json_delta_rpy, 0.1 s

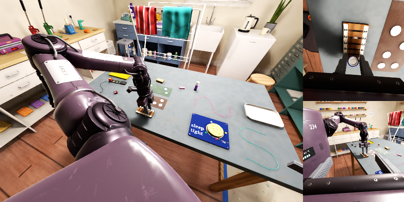R 339 -71 282, -28 96 -7, 96 28 1, 110. L 314 434 38, 9 -14 -99, 83 55 0, 30. Camera 98 68 553, 38 58 -72, 84 -55 0

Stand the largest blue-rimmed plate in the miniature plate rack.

{"left": {"position": {"x": -0.5, "y": 0.3, "z": 0.1}, "rotation": {"roll": -0.3, "pitch": -0.4, "yaw": 0.0}, "grip": 0.26}}
